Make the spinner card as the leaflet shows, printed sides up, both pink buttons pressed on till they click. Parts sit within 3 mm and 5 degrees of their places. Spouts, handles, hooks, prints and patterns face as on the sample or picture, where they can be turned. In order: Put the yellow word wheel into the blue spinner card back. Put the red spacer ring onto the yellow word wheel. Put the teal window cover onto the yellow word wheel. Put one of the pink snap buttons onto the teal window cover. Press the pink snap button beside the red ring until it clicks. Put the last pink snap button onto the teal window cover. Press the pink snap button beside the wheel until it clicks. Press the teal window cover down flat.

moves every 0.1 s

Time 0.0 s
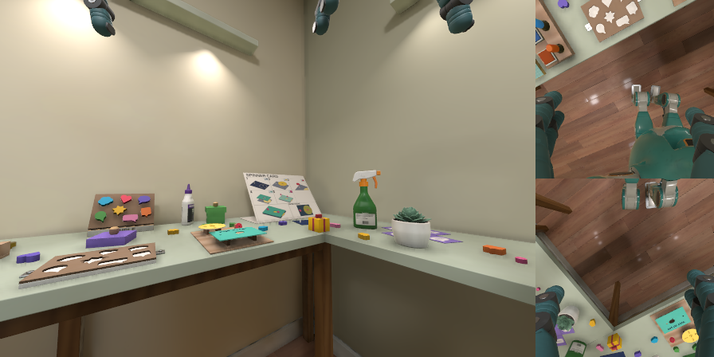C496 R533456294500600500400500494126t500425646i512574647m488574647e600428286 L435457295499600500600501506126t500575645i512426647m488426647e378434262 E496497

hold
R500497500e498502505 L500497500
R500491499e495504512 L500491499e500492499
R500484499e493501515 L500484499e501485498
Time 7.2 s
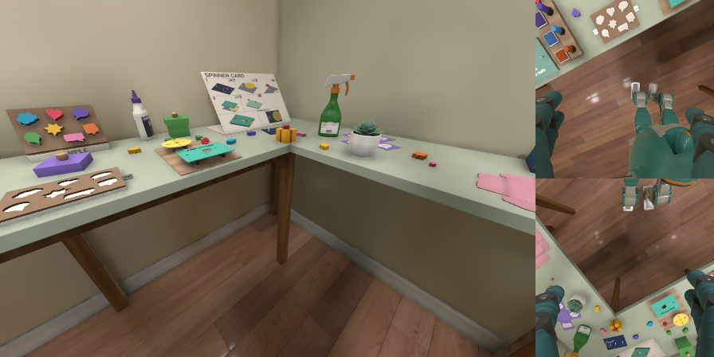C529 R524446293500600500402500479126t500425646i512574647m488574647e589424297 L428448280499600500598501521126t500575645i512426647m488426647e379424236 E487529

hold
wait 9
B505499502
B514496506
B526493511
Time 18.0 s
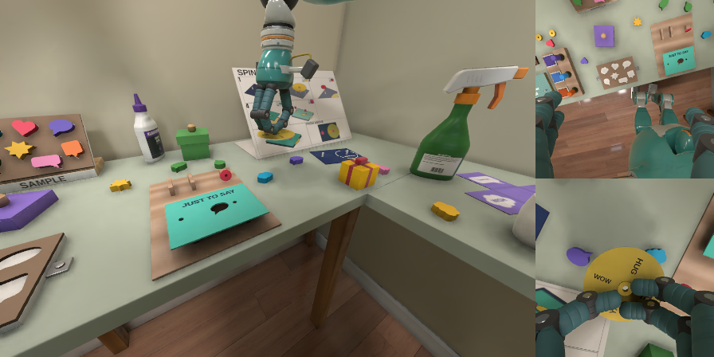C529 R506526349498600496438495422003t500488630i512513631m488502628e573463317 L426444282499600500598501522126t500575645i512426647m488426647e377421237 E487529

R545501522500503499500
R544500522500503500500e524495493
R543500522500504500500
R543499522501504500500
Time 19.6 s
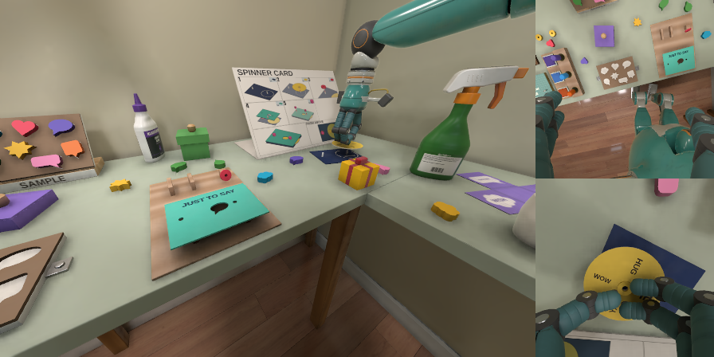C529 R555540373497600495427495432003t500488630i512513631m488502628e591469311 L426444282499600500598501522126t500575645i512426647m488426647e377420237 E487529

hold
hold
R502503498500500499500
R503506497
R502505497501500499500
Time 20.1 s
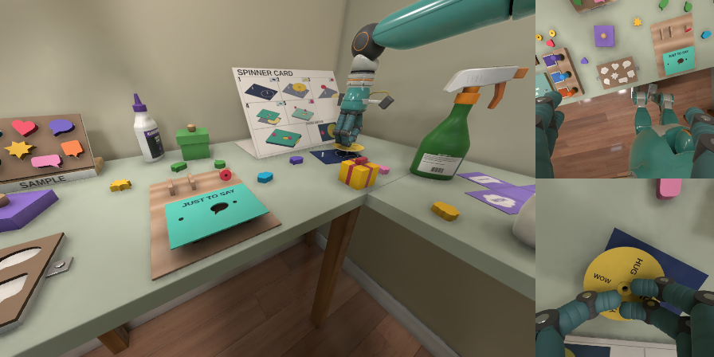C529 R556542372498600496427496432003t500488630i512513631m488502628e592469311 L426444282499600500598501522126t500575645i512426647m488426647e377420237 E487529

hold
R500500500500500500500
hold
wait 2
R499501500
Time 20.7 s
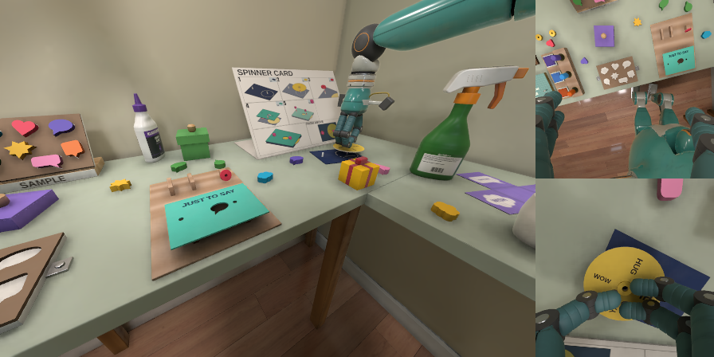C529 R556542372498600496427496432003t500488630i512513631m488502628e592469310 L426444282499600500598501522126t500575645i512426647m488426647e377420237 E487529

R499502500
R500503500
R500503500
R500503500
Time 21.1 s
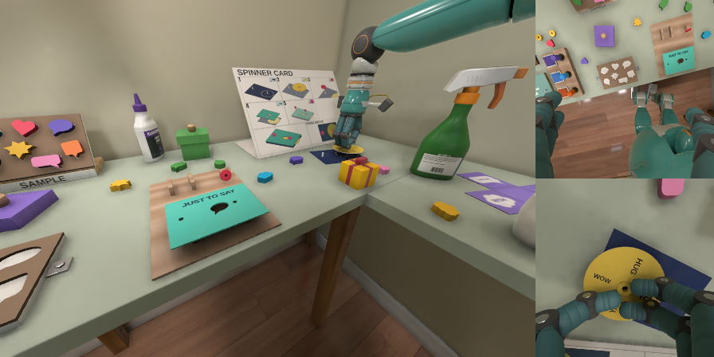C529 R556543372498600496427496432003t500488630i512513631m488502628e592470310 L426444282499600500598501522126t500575645i512426647m488426647e377420237 E487529

R500502500
R500502500
hold
R500501500
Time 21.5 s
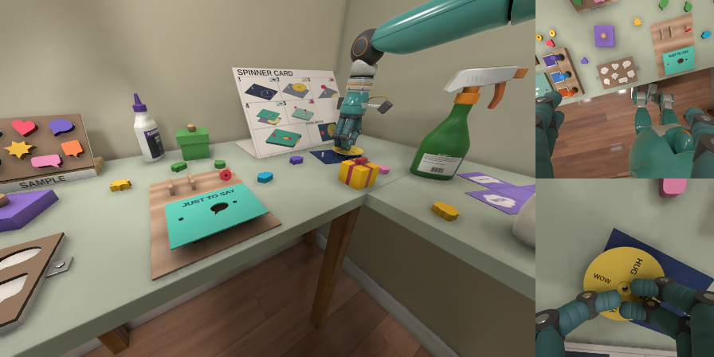C529 R556544372498600496427496432003t500488630i512513631m488502628e592470310 L426444282499600500598501522126t500575645i512426647m488426647e377420237 E487529

hold
hold
R500502500
R500505500
R500506500
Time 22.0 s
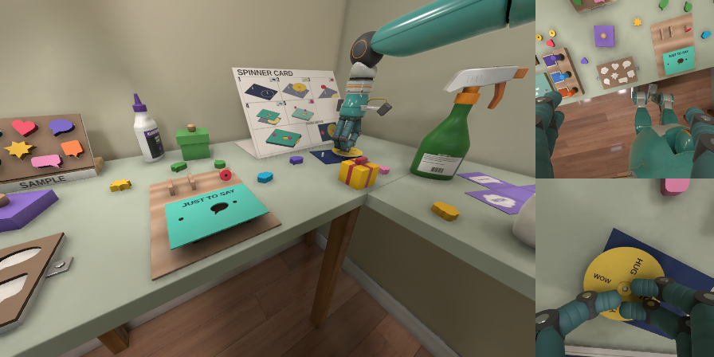C529 R556545372498600496427496432003t500488630i512513631m488502628e592471311 L426444282499600500598501522126t500575645i512426647m488426647e377420237 E487529

R500506500t500504498i500494497m500499500
Rt500501499i500498499m500499500
Rt500499500i500501500m500501500
Rt500498500i500502500m500503500
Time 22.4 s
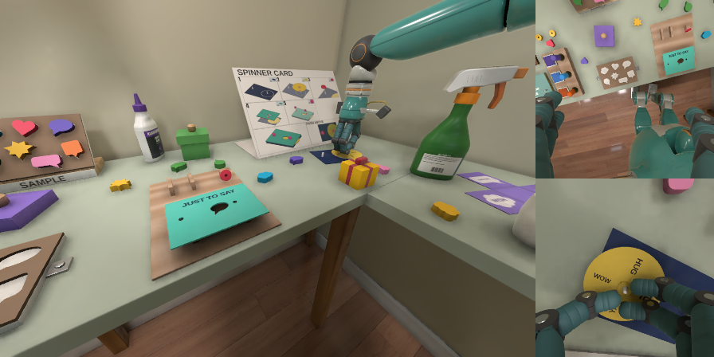C529 R556546372498600496427496432003t500487630i512513631m488502628e591472311 L426444282499600500598501522126t500575645i512426647m488426647e377420237 E487529

Rt500496500i500504500m500505500
Rt500495500i500506500m500513501
Ri500502500m500512502
Rm500509502
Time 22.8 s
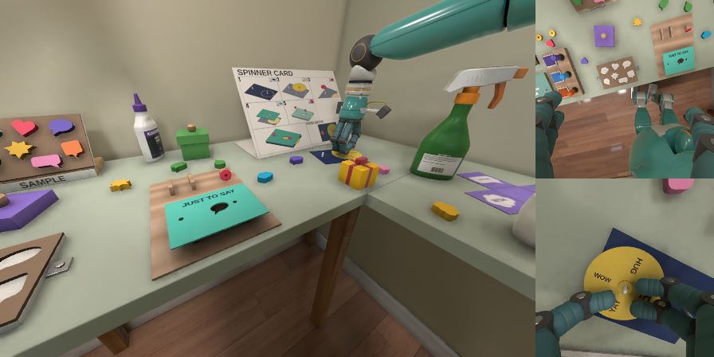C529 R556546372498600496427496432016t500482630i512518631m488513630e591472311 L426444282499600500598501522126t500575645i512426647m488426647e377420237 E487529

hold
hold
Rm500501500
Rm500501500
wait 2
R500495500
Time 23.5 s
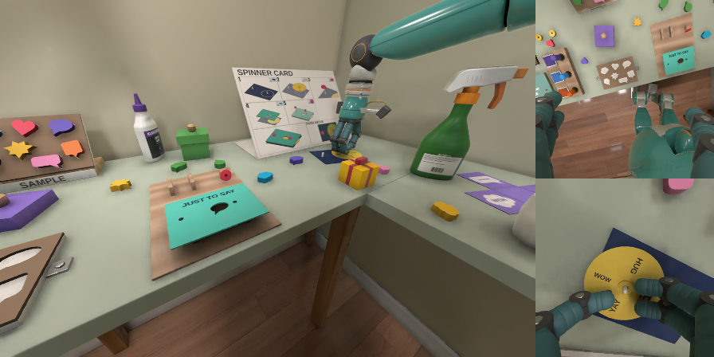C529 R556546372498600496427496432018t500482630i512517631m488516631e591472311 L426444282499600500598501522126t500575645i512426647m488426647e377420237 E487529

R500488500t500497499i500504499m500504500
R500480500t500492500i500508500m500508500
R500474499500501500500t500493500i500507500m500508500
R497468499e502482500
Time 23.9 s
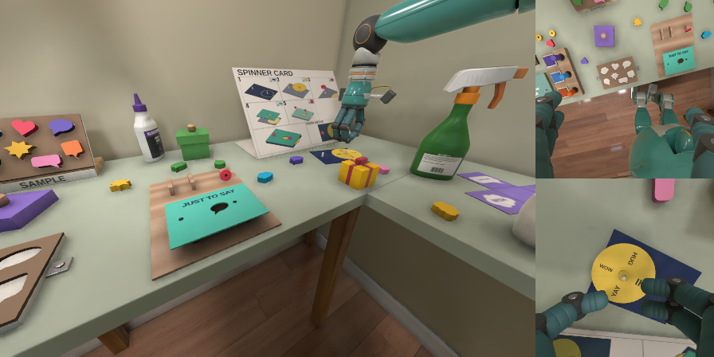C529 R556536372498600496426496433031t500475630i512524631m488524631e593468310 L426444282499600500598501522126t500575645i512426647m488426647e377420237 E487529

R492466496500501500500
R482474491500502500500
R472484487500502500500
R462492483500502500500
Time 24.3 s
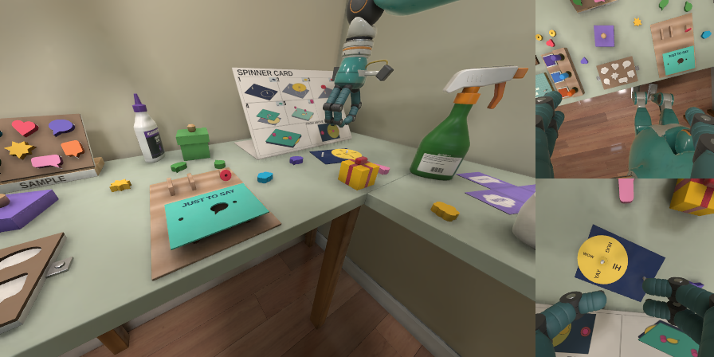C529 R546526367498600497424497435034t500474630i512525631m488525631e593462310 L426444282499600500598501522126t500575645i512426647m488426647e377420237 E487529

R455498479500502499500
R453500478500502499500e483498507
R453500478501503500500e482498507
R453500478e479500508
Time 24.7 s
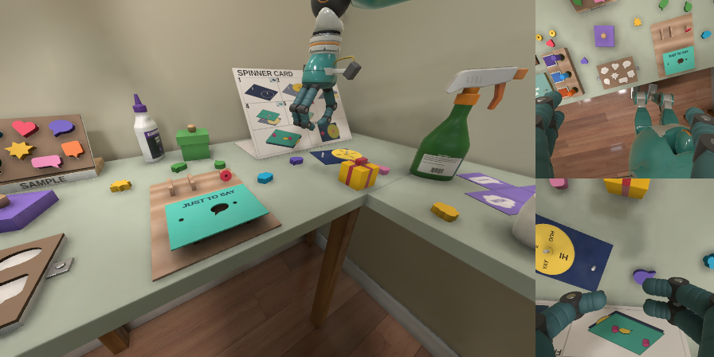C529 R526527358499600498422498438034t500474630i512525631m488525631e586462313 L426444281499600500598501521126t500575645i512426647m488426647e377421237 E487529

R453501477500502500500
R453500477500503500500
R452499478500503500500
R453500478500502500500
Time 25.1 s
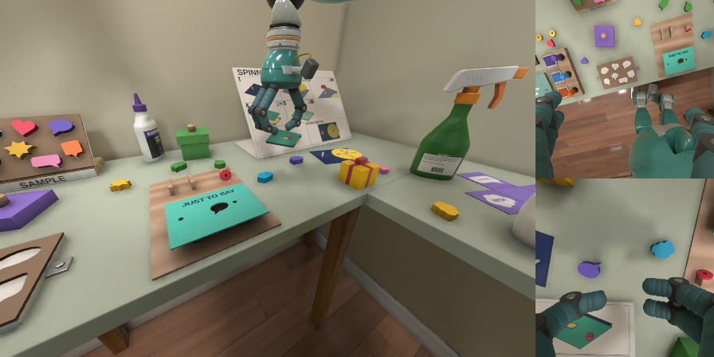C529 R504526348500600499419499441034t500474630i512525631m488525631e573463317 L426444282499600500598501522126t500575645i512426647m488426647e377420237 E487529

R453500478500502500500e463499506
R453500477501502500500
R453500478501502500500
R456506479500502499500
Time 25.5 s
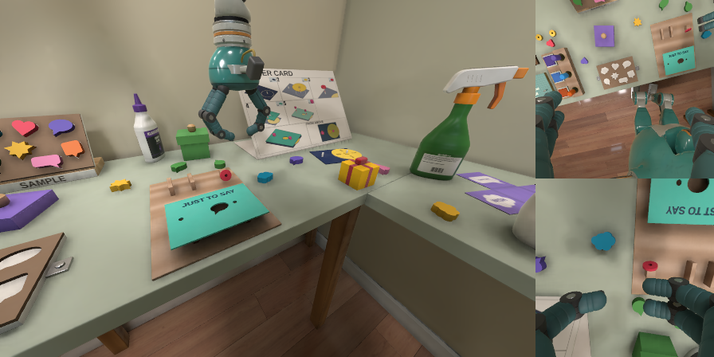C529 R483527339501600500418500443034t500474630i512525631m488525631e557463319 L426444282499600500598501522126t500575645i512426647m488426647e377420237 E487529

R461512482500503500500
R471520486
R481525490501501500500
R488523494501501500500e488509497
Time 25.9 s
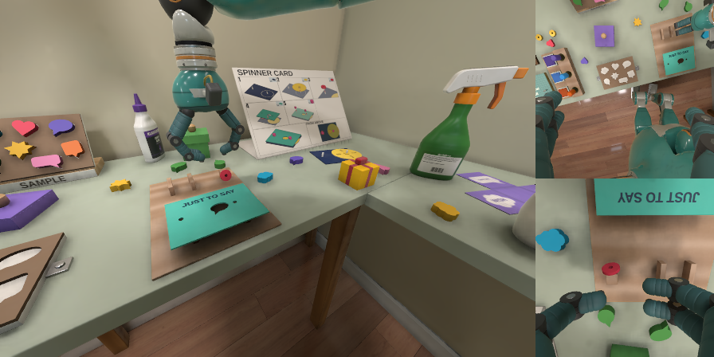C529 R472536333501600500416501446034t500474630i512525631m488525631e544468318 L426444282499600500598501522126t500575645i512426647m488426647e377420237 E487529

R493517497
R497509499
hold
hold
R500501500499500501500
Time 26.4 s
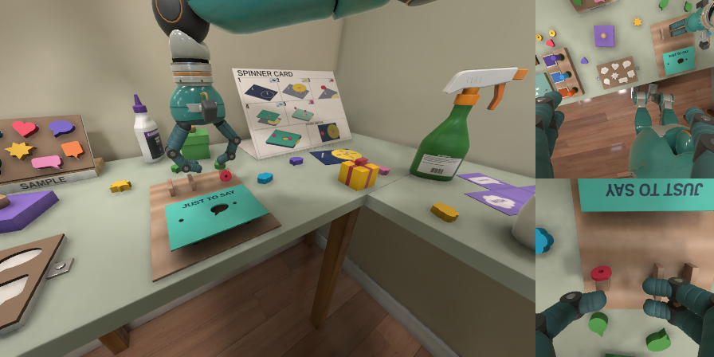C529 R471540333501600501416501446034t500474630i512525631m488525631e542471317 L426444281499600500598501522126t500575645i512426647m488426647e377421237 E487529

R500504499498500503500
R501505499498500504500
R501504499498500503500
R502503497
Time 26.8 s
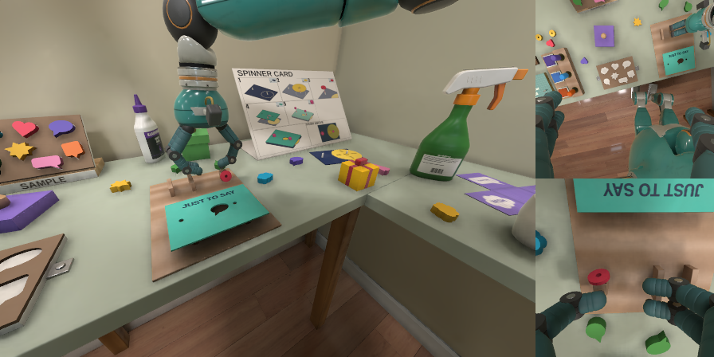C529 R471541332497600498416496446034t500474630i512525631m488525631e544472318 L426444281499600500598501522126t500575645i512426647m488426647e377421237 E487529

R502502496499500501500
R503501495
R504500494
R505500494
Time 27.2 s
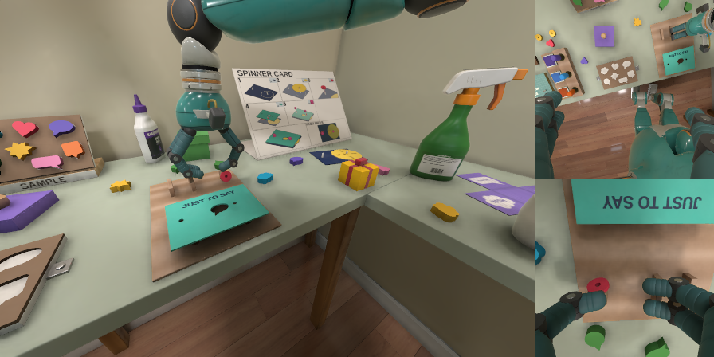C529 R472542330496600497416495446034t500474630i512525631m488525631e547473318 L426444281499600500598501522126t500575645i512426647m488426647e377421237 E487529

R505500494
R505500494
R505500494
R507500497501500499500
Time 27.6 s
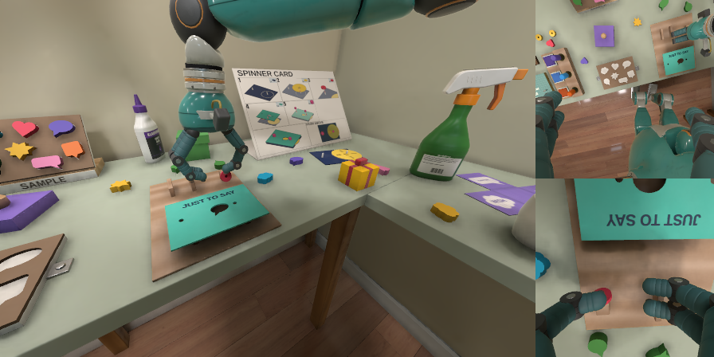C529 R474542328496600497416495446034t500474630i512525631m488525631e549473318 L426444281499600500598501522126t500575645i512426647m488426647e377421237 E487529

R509500500501500498500
R510499502501500497500
R511499505501500497500
R510500506501500498500
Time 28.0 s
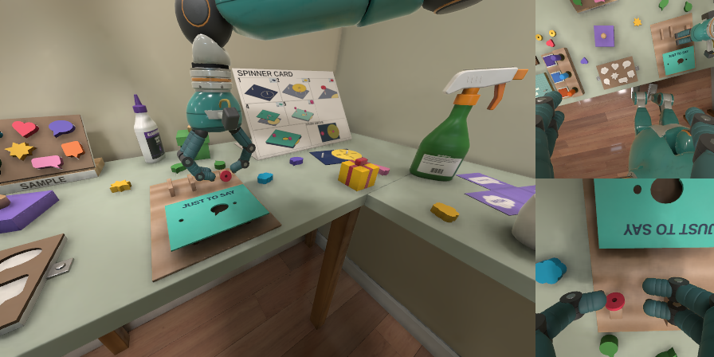C529 R479542328499600499416499446034t500474630i512525631m488525631e552472318 L426444281499600500598501522126t500575645i512426647m488426647e377421237 E487529

R507500505501500498500
hold
R500500501501500500500
hold
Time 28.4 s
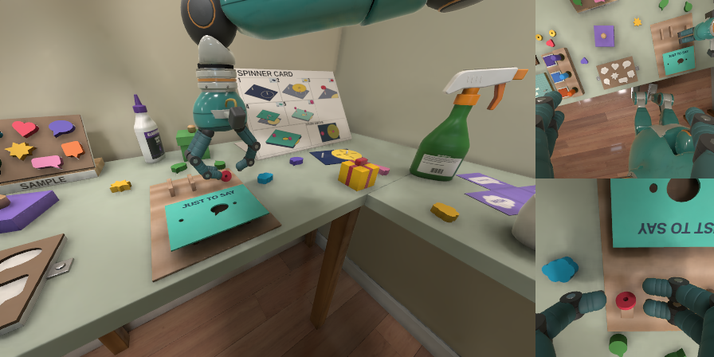C529 R481542330501600500416501446034t500474630i512525631m488525631e552472318 L426444281499600500598501522126t500575645i512426647m488426647e377421237 E487529

hold
R496499503499500501500
R492498506499500502500
R487498507498500502500
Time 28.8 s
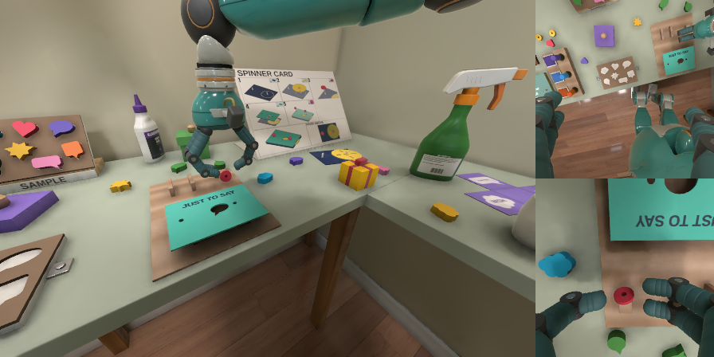C529 R479541331499600499416499446034t500474630i512525631m488525631e551472318 L426444281499600500598501522126t500575645i512426647m488426647e377421237 E487529

R484499506498500503500
R483500505498500503500
R485501504499500502500
R490503501499500502500
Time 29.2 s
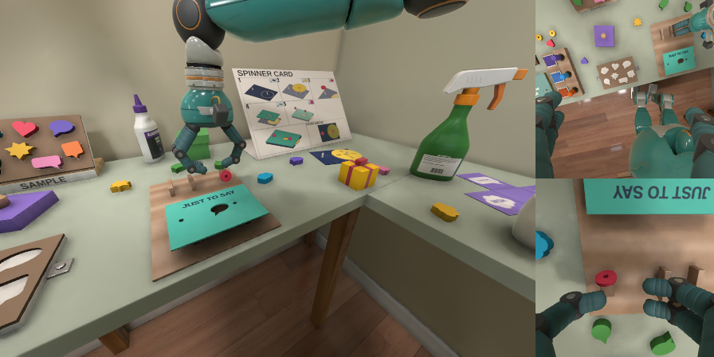C529 R472541333496600496416494446034t500474630i512525631m488525631e546473318 L426444281499600500598501522126t500575645i512426647m488426647e377421237 E487529

R495504499
R499503497
R502502496e503497501
R504501495
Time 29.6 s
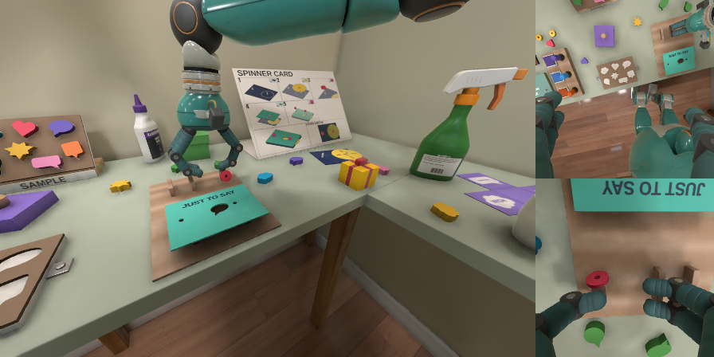C529 R471543332495600496416493446034t500474630i512525631m488525631e545474318 L426444281499600500598501522126t500575645i512426647m488426647e377421237 E487529

R504500494
R505500494
R505500494
R505500493
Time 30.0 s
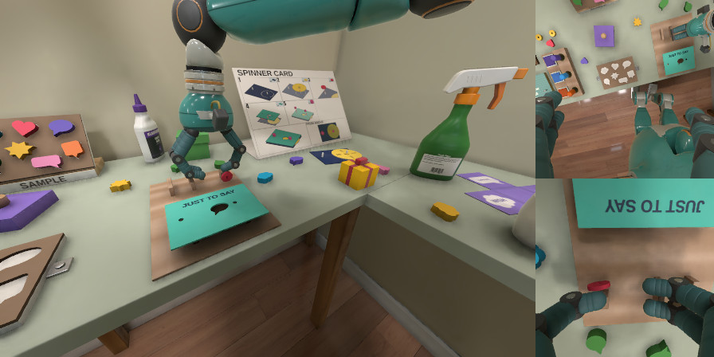C529 R473542330494600496416493446034t500474630i512525631m488525631e548473318 L426444281499600500598501522126t500575645i512426647m488426647e377421237 E487529

R505500494
R507499496501500499500
R510499498502500497500
R511499502502500497500
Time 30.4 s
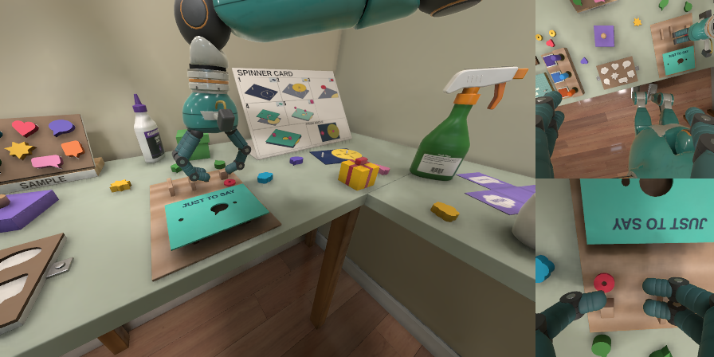C529 R476542328496600498416496446034t500474630i512525631m488525631e551472318 L426444281499600500598501522126t500575645i512426647m488426647e377421237 E487529

R511498505502500497500
R510499506501500497500
R507500504501500498500
R504500502
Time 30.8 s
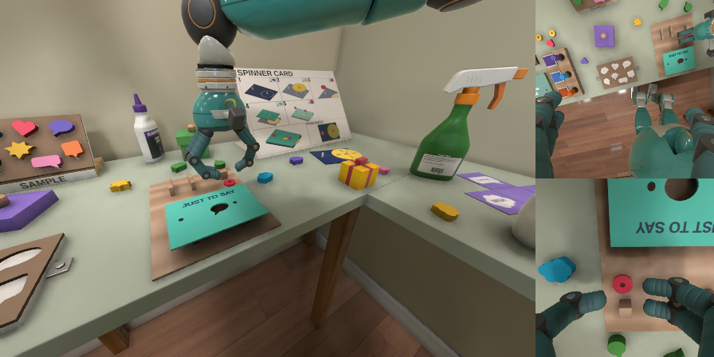C529 R480542330500600500416500446034t500474630i512525631m488525631e552471319 L426444282499600500598501522126t500575645i512426647m488426647e377421237 E487529

hold
R500500501500500499500
hold
R499500500
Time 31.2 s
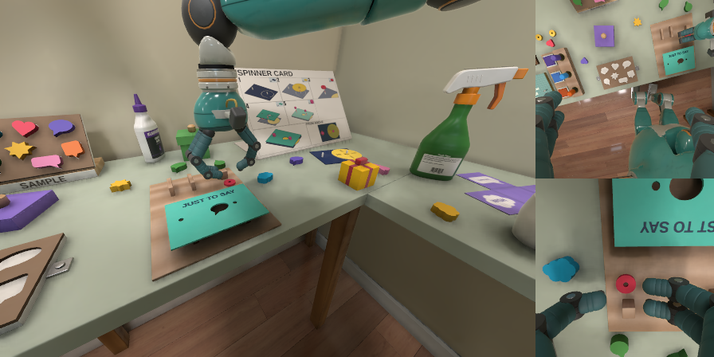C529 R481542330501600500416501446034t500474630i512525631m488525631e552471319 L426444281499600500598501522126t500575645i512426647m488426647e377421237 E487529

hold
hold
R500505500
R500510499
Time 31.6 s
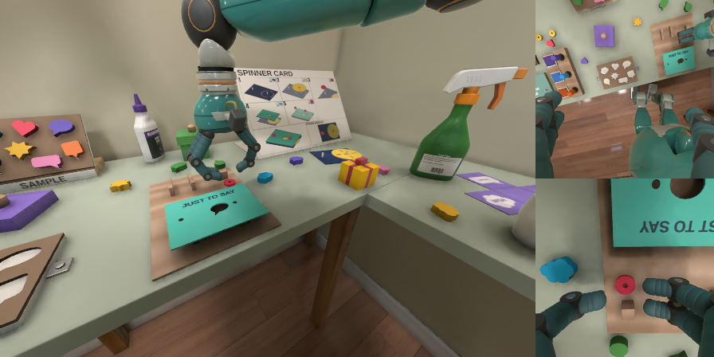C529 R481543330501600500416501446034t500474630i512525631m488525631e552472319 L426444281499600500598501522126t500575645i512426647m488426647e377421237 E487529

R500511499
R500509500
R500507500
R500506500
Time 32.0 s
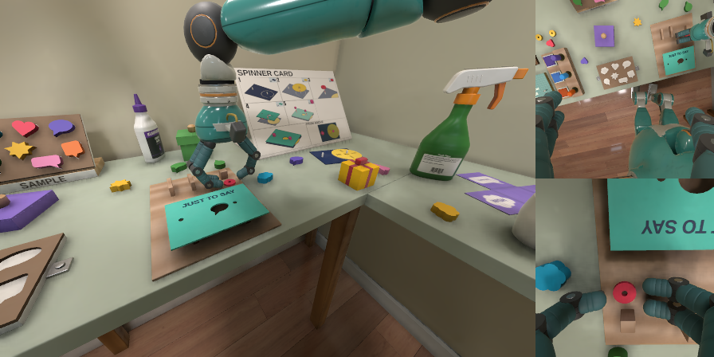C529 R481547330501600500416501446034t500474630i512525631m488525631e552474318 L426444281499600500598501522126t500575645i512426647m488426647e377421237 E487529

hold
R500501500
Rt500506500i500495500m500496500
Rm500495500
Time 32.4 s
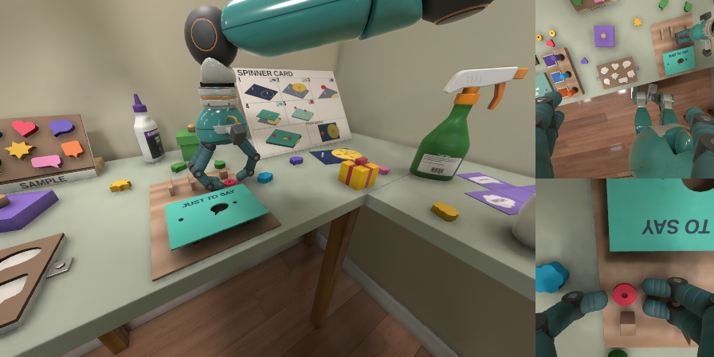C529 R481547330501600500416501446029t500477630i512522631m488523631e552475318 L426444281499600500598501522126t500575645i512426647m488426647e377421237 E487529

Rt500505500i500495500m500495500
Rt500503500i500495500m500495500
Ri500495500m500495500
Rt500502500i500495500m500495500
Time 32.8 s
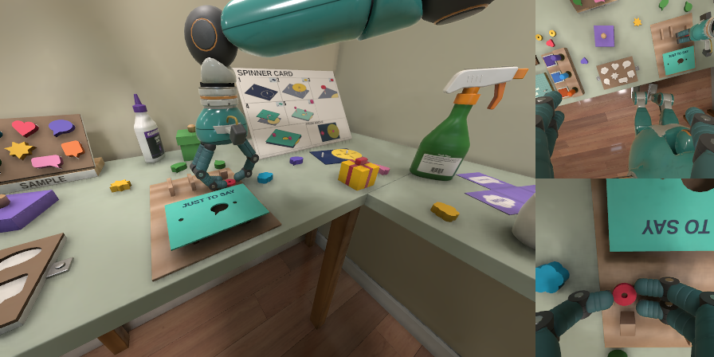C529 R481547330501600500416501446019t500481630i512516631m488517631e552475318 L426444281499600500598501522126t500575645i512426647m488426647e377421237 E487529

Rt500503500i500495500m500495500
Rt500504500i500495500m500495500
Rt500504500i500495500m500495500
Rt500500499i500499499m500499499
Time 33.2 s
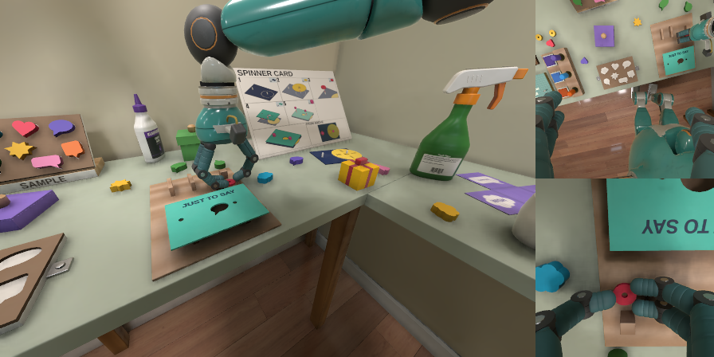C529 R481547330501600500416501446014t500483631i512513632m488514632e552475318 L426444281499600500598501522126t500575645i512426647m488426647e377421237 E487529

Rt500501498i500498498m500499498
hold
hold
hold
R500495500
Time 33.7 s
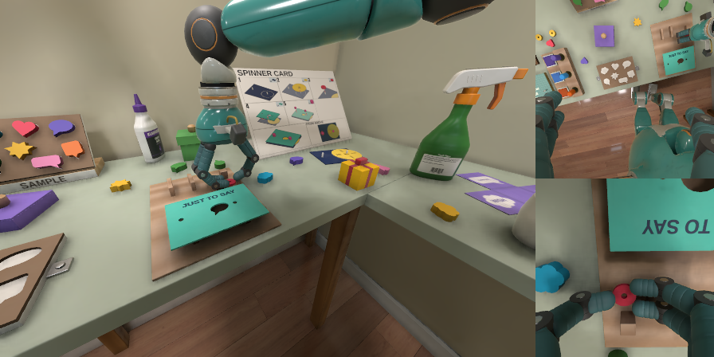C529 R481547330501600500416501446014t500482629i512513631m488514630e552475318 L426444281499600500598501522126t500575645i512426647m488426647e377421237 E487529

R500488500500501500500
R500479500500504500500e503486501
R500473500500508500500e501482502
R501468501500513500500
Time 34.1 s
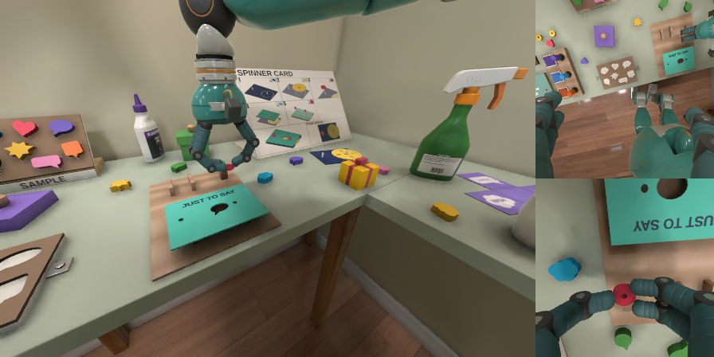C529 R481537330501600500411501454014t500482629i512513631m488514630e552469319 L426444281499600500598501522126t500575645i512426647m488426647e377421237 E487529

R504468502500517500500
R511473508500518500500
R520482513500518500500
R525490516499518500500
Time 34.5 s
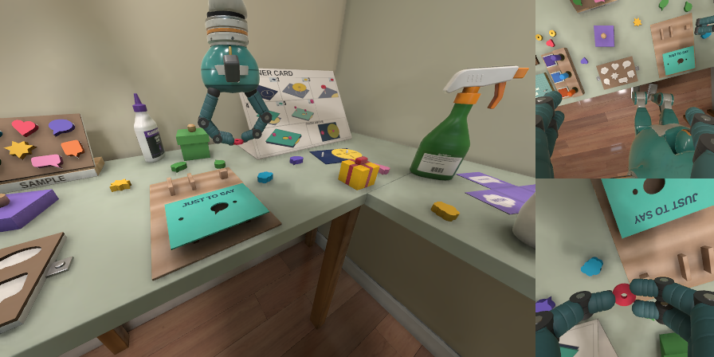C529 R487526334501600500402501480014t500482629i512513631m488514630e558463319 L426444282499600500598501522126t500575645i512426647m488426647e377420237 E487529

R529497518499518499500
R530500520500518499500
R530500520500518500500e524496497
R529501519500519500500e523496496
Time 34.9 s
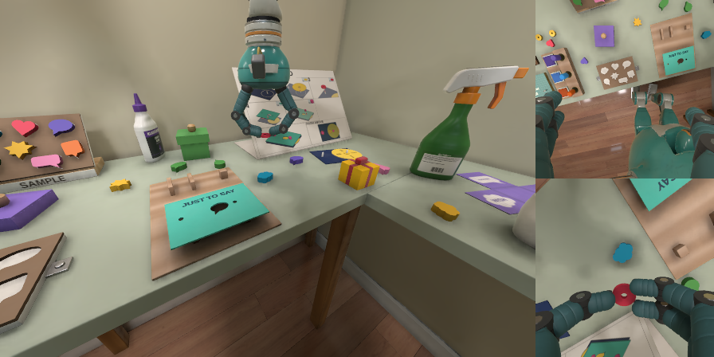C529 R500526342501600499400501508014t500482629i512513631m488514630e568462318 L426444282499600500598501522126t500575645i512426647m488426647e377420237 E487529

R529500519500519500500e521497496
R530500519500518500500
R530501519500518500500
R529500520501519500500
